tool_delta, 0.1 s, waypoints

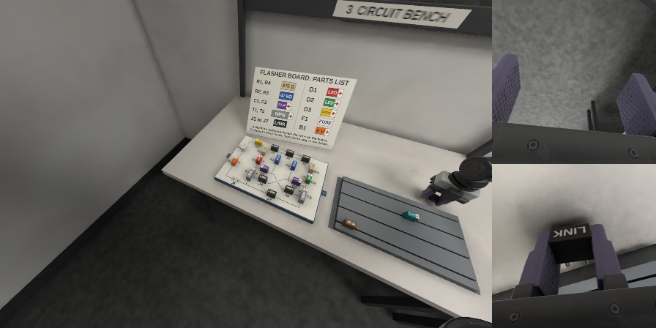R 685 548 275, 1 100 0, 74 0 -67, 32. L -564 289 66, 0 100 0, 43 0 90, 94. Base. Head -25 52. Camera 552, 0 79 62, 100 0 0

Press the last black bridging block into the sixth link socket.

R499501469500500499468 L500501499 B500500500 E502501
